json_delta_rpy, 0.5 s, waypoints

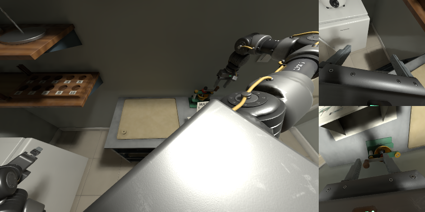R 252 -740 288, 3 3 -100, 63 78 5, 61. L 512 323 337, 69 21 -69, 29 -96 0, 110. Base. Head -41 54. Camera 106 -48 812, 45 -38 -81, -65 -76 0

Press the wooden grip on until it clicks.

{"done": true}
